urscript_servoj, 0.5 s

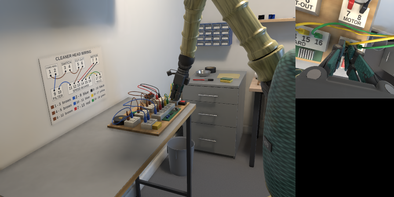R joints 150 8 -55 126 68 -30 -87, 463 -652 65, 28 -13 -95, -40 -92 1, 11. Torso joints 476. Camera 500 701 499, 9 -95 -31, -100 -7 -6
servoj([2.6212, 0.1382, -0.9642, 2.1957, 1.1830, -0.5211, -1.5205])
rq_move(230)
set_torso([0.476])

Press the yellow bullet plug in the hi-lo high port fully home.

servoj([2.6006, 0.1163, -0.9783, 2.1876, 1.1560, -0.5585, -1.4853])
rq_move(255)
